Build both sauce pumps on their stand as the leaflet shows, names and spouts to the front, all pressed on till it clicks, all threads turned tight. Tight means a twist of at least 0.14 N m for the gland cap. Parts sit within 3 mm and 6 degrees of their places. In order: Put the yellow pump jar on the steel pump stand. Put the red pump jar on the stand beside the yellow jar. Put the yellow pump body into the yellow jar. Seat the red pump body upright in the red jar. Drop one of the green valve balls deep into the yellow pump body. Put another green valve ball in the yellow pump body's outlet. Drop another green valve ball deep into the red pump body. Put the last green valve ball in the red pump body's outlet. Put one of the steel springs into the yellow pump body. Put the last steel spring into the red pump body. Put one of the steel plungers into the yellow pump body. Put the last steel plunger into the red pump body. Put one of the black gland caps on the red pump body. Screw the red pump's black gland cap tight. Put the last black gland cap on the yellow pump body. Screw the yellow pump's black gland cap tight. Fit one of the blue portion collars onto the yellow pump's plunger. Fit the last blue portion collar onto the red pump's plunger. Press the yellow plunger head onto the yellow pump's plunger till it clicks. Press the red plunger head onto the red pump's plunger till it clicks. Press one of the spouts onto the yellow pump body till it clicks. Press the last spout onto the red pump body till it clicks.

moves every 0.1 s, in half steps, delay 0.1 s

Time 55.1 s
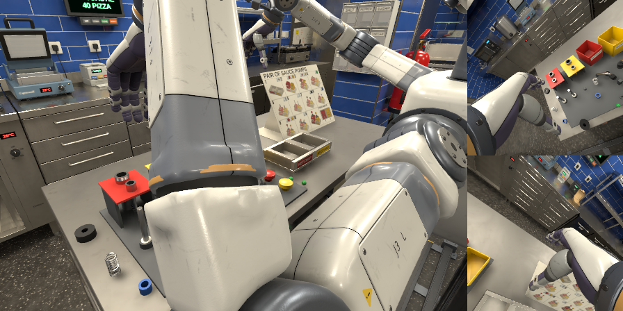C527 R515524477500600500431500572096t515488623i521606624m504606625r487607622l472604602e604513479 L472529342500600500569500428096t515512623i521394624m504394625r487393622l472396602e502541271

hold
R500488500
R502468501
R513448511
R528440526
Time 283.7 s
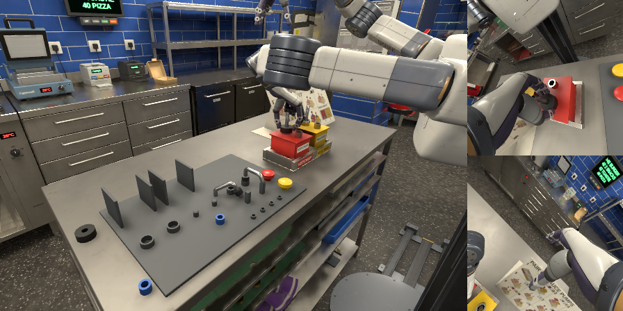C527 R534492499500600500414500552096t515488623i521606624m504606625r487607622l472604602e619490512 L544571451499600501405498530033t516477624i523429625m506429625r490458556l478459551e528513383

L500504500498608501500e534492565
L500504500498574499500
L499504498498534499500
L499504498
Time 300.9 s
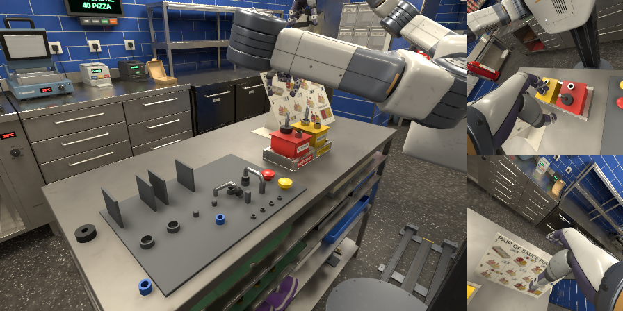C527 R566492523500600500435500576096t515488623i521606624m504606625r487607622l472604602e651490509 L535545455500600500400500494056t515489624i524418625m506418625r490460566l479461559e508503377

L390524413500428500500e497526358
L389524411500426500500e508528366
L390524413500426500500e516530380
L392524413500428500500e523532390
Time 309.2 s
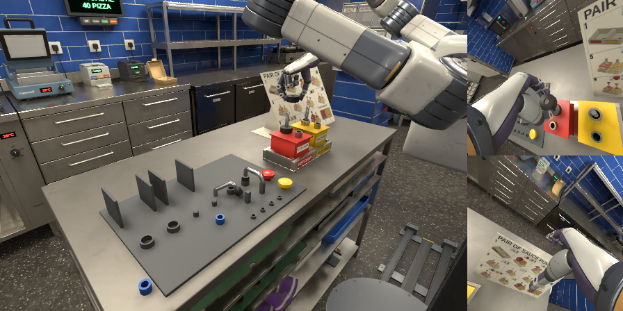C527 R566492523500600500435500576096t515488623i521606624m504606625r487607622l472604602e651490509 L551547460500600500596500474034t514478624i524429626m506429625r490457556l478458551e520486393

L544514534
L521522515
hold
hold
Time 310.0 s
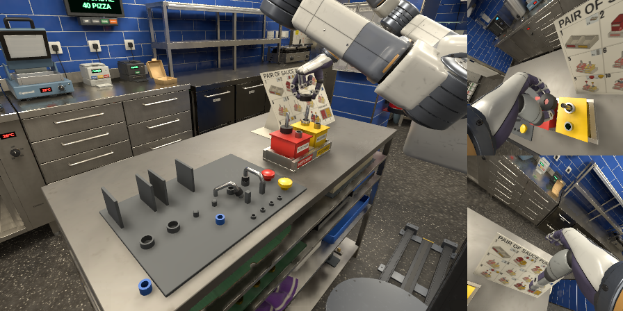C527 R566492523500600500435500576096t515488623i521606624m504606625r487607622l472604602e651490509 L562549468500600500596500473034t514478624i524429626m506429625r490457556l478458551e528484405

hold
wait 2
L503502503
L506506507
L506508509
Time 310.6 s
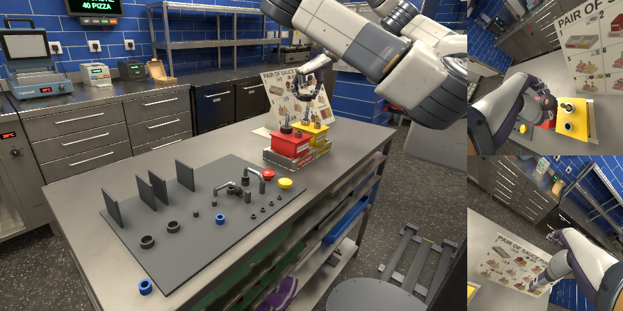C527 R566492523500600500435500576096t515488623i521606624m504606625r487607622l472604602e651490509 L562549469500600500596500473034t514478624i524429626m506429625r490457556l478458551e528484405

L506508507501500502500
L508506506
L508506506
L508508506
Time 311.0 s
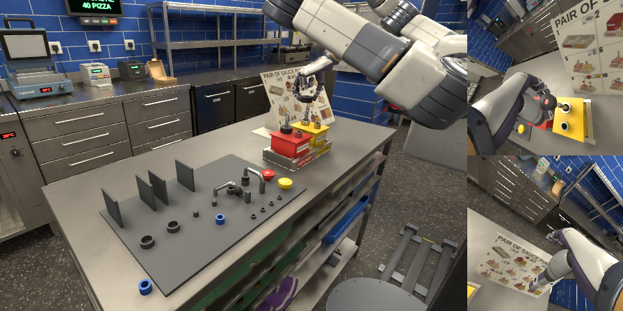C527 R566492523500600500435500576096t515488623i521606624m504606625r487607622l472604602e651490509 L564551470499600500596501473034t514478624i524429626m506429625r490457556l478458551e530485408

L506508507
L508508508502500501500
L508506508
L508508506
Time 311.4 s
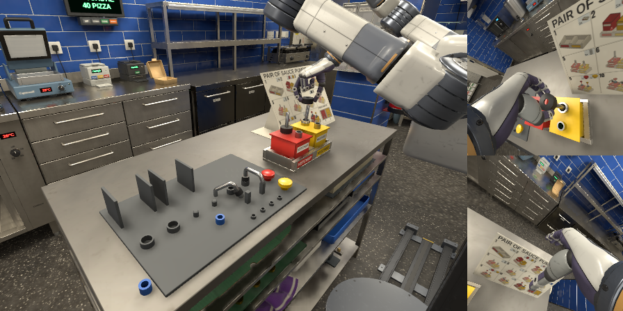C527 R566492523500600500435500576096t515488623i521606624m504606625r487607622l472604602e651490509 L565552472499600501596502473034t514478624i524429626m506429625r490457556l478458551e530485409

L506508507
L505508505
L502510501
L500512500
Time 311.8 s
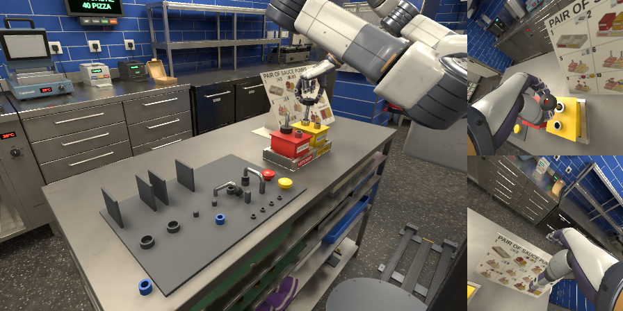C527 R566492523500600500435500576096t515488623i521606624m504606625r487607622l472604602e651490509 L566554473499600502596502474034t514478624i524429626m506429625r490457556l478458551e532486411

L500512500
L500512500
L500512500t502482496i498510497
L500510500
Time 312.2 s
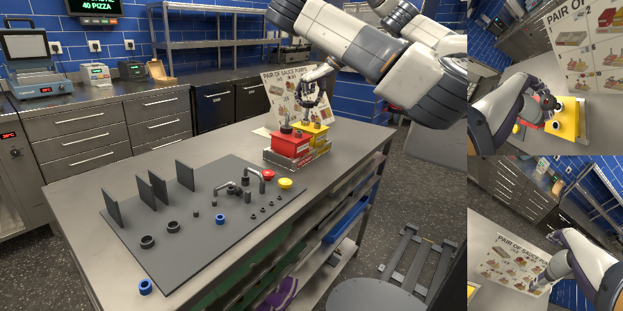C527 R566492523500600500435500576096t515488623i521606624m504606625r487607622l472604602e651490509 L566556473499600501596502473034t514478624i524429626m506429625r490457556l478458551e531487412

L500506500
L500504500
L500506500
L500508500
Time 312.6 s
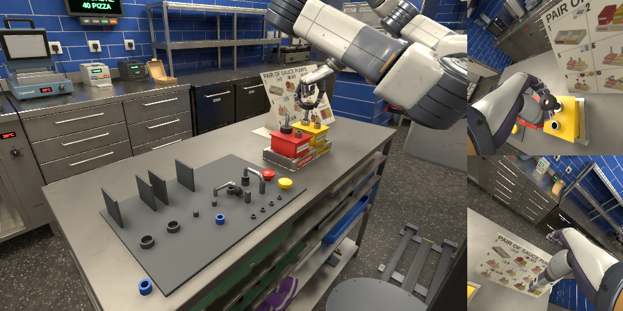C527 R566492523500600500435500576096t515488623i521606624m504606625r487607622l472604602e651490509 L566558473498600502596502473034t515479624i523429625m506430625r490457556l478458551e531488413

L500508500
L500508500
L500510500
L500512500
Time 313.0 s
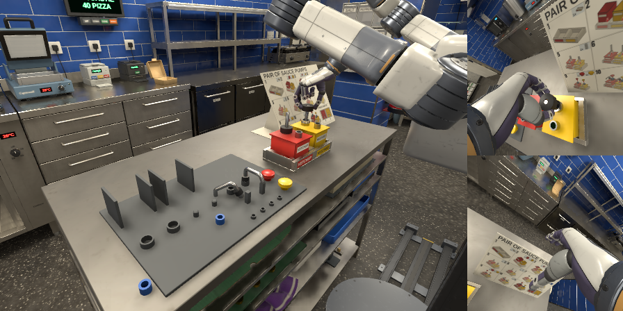C527 R566492523500600500435500576096t515488623i521606624m504606625r487607622l472604602e651490509 L566559473499600502596502474034t515479624i523429625m506430625r490457556l478458551e531489413

L499512498
L498512499
L498512501
L498512501
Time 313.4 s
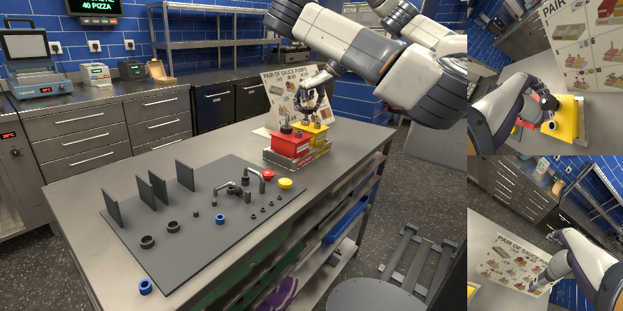C527 R566492523500600500435500576096t515488623i521606624m504606625r487607622l472604602e651490509 L566562473498600502596502473034t515479624i523429625m506430625r490457556l478458551e531490413

L498514501
L498512499
L498512499
L498512501e501502502
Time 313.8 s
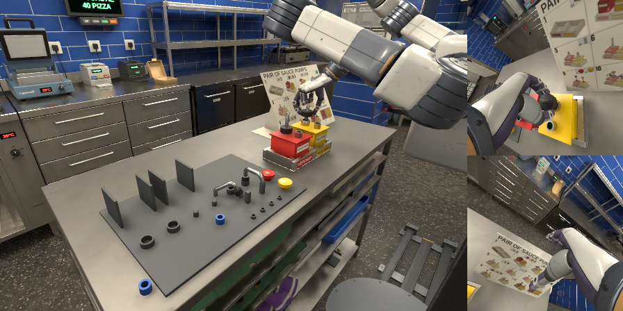C527 R566492523500600500435500576096t515488623i521606624m504606625r487607622l472604602e651490509 L566565472499600502596502473034t515479624i523429625m506430625r490457556l478458551e531492414

L498514501e503500503
L498512501
L500512500
L500512500
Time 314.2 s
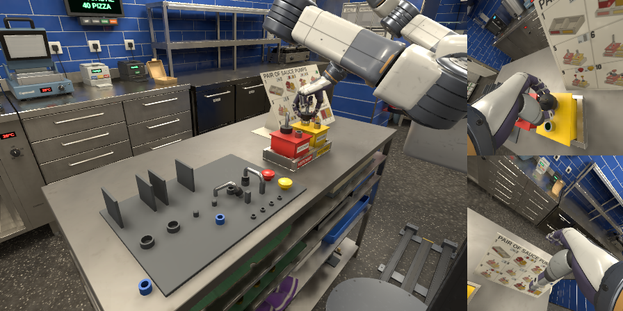C527 R566492523500600500435500576096t515488623i521606624m504606625r487607622l472604602e651490509 L566567473498600502596502473034t515479624i523429625m506430625r490457556l478458551e531492415

L500514500
L500512500t500482496i499510498m501509497
L500512500
L500512500
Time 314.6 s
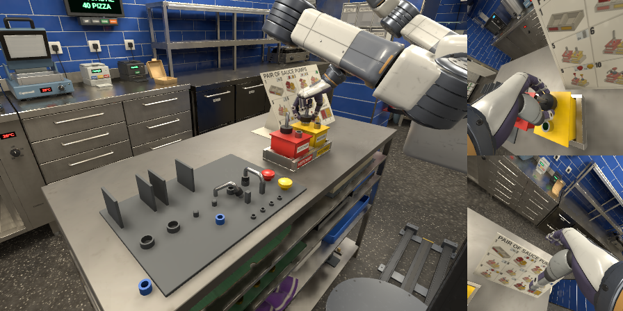C527 R566492523500600500435500576096t515488623i521606624m504606625r487607622l472604602e651490509 L565569473499600501596502474034t514479624i523429625m506430625r490457556l478458551e531494415

L500512500
L500510500
L500500500
hold
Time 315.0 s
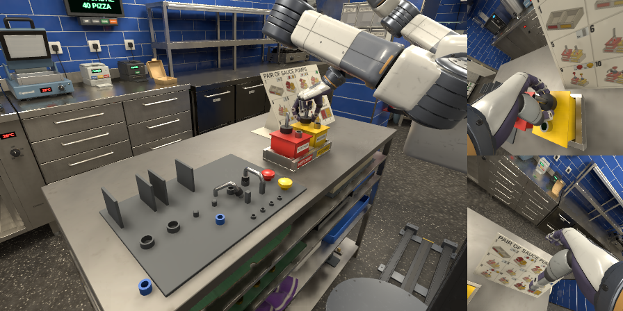C527 R566492523500600500435500576096t515488623i521606624m504606625r487607622l472604602e651490509 L566570472498600502596502474034t514479624i523430625m507430625r490457556l478458551e531495416

hold
L500500500
Lt503482496
hold
L500500500500506500500t503476494i499512497m499511496
L500500500498516499500t503475493i499513497m499512495
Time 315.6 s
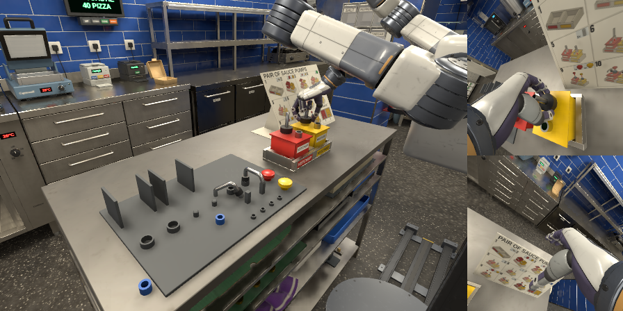C527 R566492523500600500435500576096t515488623i521606624m504606625r487607622l472604602e651490509 L565570472499600501596502473034t514479624i523430625m507430625r490457556l478458551e531495416

L500502500498534499500
L500502500498558499500
L500502500499582498500e454498438
L500502500499600498500
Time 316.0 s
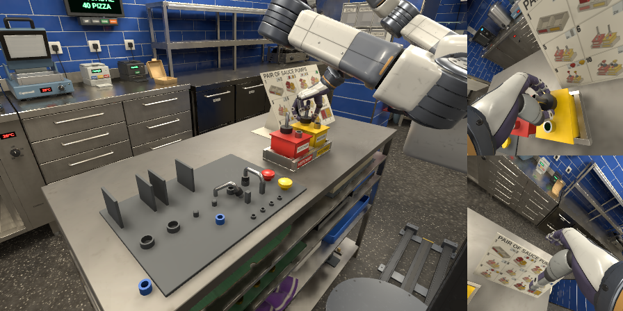C527 R566492523500600500435500576096t515488623i521606624m504606625r487607622l472604602e651490509 L566570472500600500588500453033t515479624i524430625m506430625r490457556l478458551e527495411

L502502499500610500500e443510410
L502502499500614500500
L502502499500608500500e460510420
L501502498500594500500e478494442
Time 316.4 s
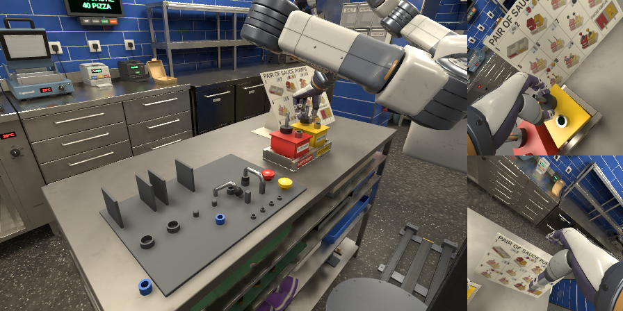C527 R566492523500600500435500576096t515488623i521606624m504606625r487607622l472604602e651490509 L566571472500600500534500406033t515478624i524430625m506430625r490457556l478458551e516496395

L501502498500582500500
L502502499499576498500
L502500499499570498500
L502500499502570499500e481554491
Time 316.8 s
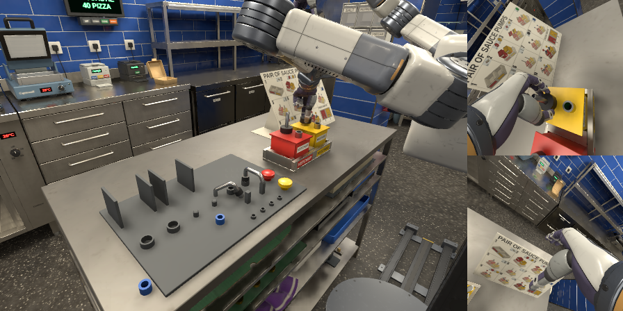C527 R566492523500600500435500576096t515488623i521606624m504606625r487607622l472604602e651490509 L566571472500600500474500403033t515478624i524430625m506430625r490457556l478458551e513496386

L502500499500572500500e474596497
L500500500500582500500e481624513
L499500498500590500500e493616529
L499500498500602500500
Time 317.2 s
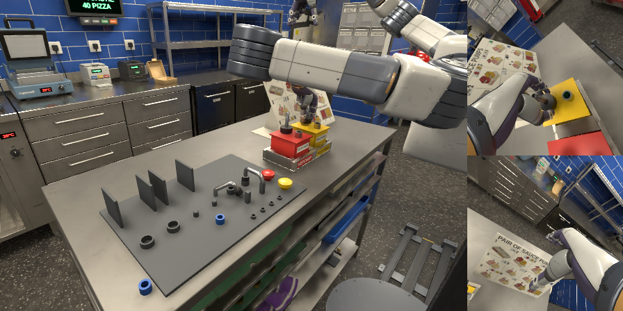C527 R566492523500600500435500576096t515488623i521606624m504606625r487607622l472604602e651490509 L566571472500600500425500434033t515478624i524430625m506430625r490457556l478458551e509518387

L499502498500608500500
L500502500500614500500e535522586
L499500498500616500500
L499500498501618502500e552490594
